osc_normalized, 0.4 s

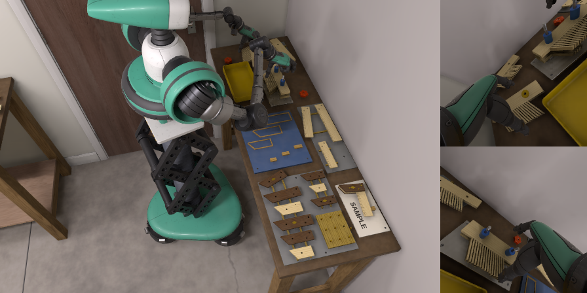R 517 36 970, 4 -2 -100, 98 -20 4, 96, tips 15 -12 123, 24 106 124, 6 107 125, -10 40 66, -22 39 60. L 521 303 912, 0 -2 -100, -91 41 -1, 96, tips 15 11 123, 24 -103 125, 6 -104 125, -10 -40 63, -21 -39 58. Base. Camera -215 -915 2033, 23 54 -81, 89 -45 -4

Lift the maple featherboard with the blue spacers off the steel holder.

[0.011, 0.192, -0.273, -0.005, 0.006, -0.065, -1.00, 0.000, 0.000, 0.000, 0.000, 0.000, 0.000, 0.000, 0.000, 0.000, 0.000, 0.000, 0.000, 0.000, 0.000, 0.000, -0.206, -0.285, 0.125, 0.015, 0.008, -0.045, -1.00, 0.000, 0.000, 0.000, 0.000, 0.000, 0.000, 0.000, 0.000, 0.000, 0.000, 0.000, 0.012, -0.001, 0.001, 0.007, 0.000, 0.000, 0.000]
